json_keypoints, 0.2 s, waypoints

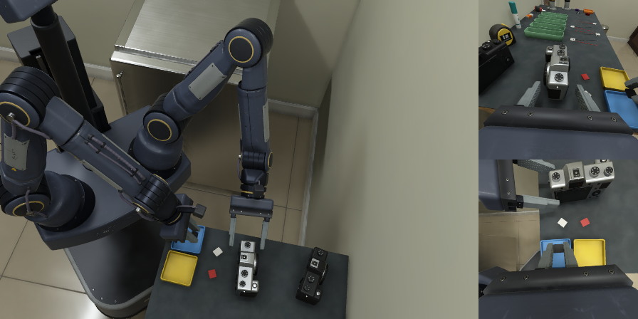R 355 102 930, 29 31 -91, 74 -68 0, 20. L 445 210 909, 66 -56 -50, -64 -77 0, 70. Camera 718 -111 2012, -38 35 -86, 57 82 8
{"right": {"points": [320.2, 64.4, 1038.5, 339.8, 115.5, 929.9, 369.2, 88.6, 929.8]}, "left": {"points": [364.9, 276.6, 969.2, 415.7, 175.3, 909.1, 473.4, 244.6, 908.9]}}

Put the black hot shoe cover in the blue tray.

{"right": {"points": [305.5, 58.7, 1017.9, 332.7, 102.8, 909.2, 347.3, 89.2, 909.1]}, "left": {"points": [349.8, 289.1, 982.8, 400.6, 188.0, 922.6, 457.9, 257.7, 921.5]}}
